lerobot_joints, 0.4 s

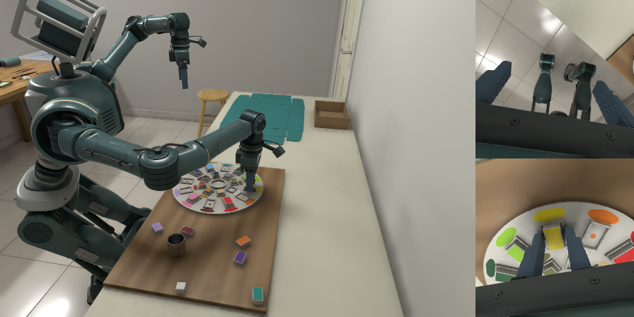R joints 86 46 -81 80 -94 96 -122, 539 -290 39, 0 0 -100, -42 -91 0, 28. L joints 134 37 -103 101 -53 98 -117, 391 144 251, 0 0 -100, 0 -100 0, 110. Torso joints 256. Base. Camera 290 -1117 607, 21 85 -48, 97 -24 1
{"right_j1.pos": 85.8, "right_j2.pos": 46.0, "right_j3.pos": -80.5, "right_j4.pos": 79.9, "right_j5.pos": -94.0, "right_j6.pos": 96.0, "right_j7.pos": -121.7, "right_grip.pos": 26, "left_j1.pos": 133.9, "left_j2.pos": 36.9, "left_j3.pos": -103.0, "left_j4.pos": 101.0, "left_j5.pos": -53.5, "left_j6.pos": 97.6, "left_j7.pos": -117.4, "left_grip.pos": 100, "t1.pos": 256.0, "forward.pos": 0.0, "left.pos": 0.0, "turn_left.pos": 0.0}

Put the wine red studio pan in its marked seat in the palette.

{"right_j1.pos": 87.6, "right_j2.pos": 47.1, "right_j3.pos": -81.0, "right_j4.pos": 81.4, "right_j5.pos": -92.7, "right_j6.pos": 97.0, "right_j7.pos": -121.1, "right_grip.pos": 33, "left_j1.pos": 133.7, "left_j2.pos": 37.0, "left_j3.pos": -103.1, "left_j4.pos": 101.4, "left_j5.pos": -53.7, "left_j6.pos": 97.2, "left_j7.pos": -117.2, "left_grip.pos": 100, "t1.pos": 258.8, "forward.pos": -0.3, "left.pos": -0.1, "turn_left.pos": 0.0}
